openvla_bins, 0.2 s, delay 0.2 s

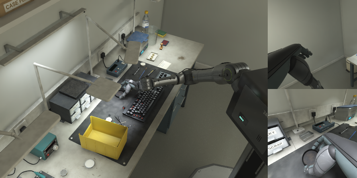R -96 26 1847, -65 63 42, -19 -67 72, 44, tips 19 13 148, 18 97 149, 7 53 74, -12 51 67, -26 49 61. L 419 332 750, -45 71 55, 49 -32 81, 114, tips 18 13 147, 25 -124 148, 5 -124 149, -15 -125 145, -33 -123 122. Camera 1289, 4 -74 -68

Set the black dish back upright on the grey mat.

128 128 127 128 128 128 103 128 126 128 128 129 127 128 128 128 128 128 128 128 128 128 128 128 128 128 128 128 255 128 128 128 128 128 128 128 128 128 128 128 128 128 128 128
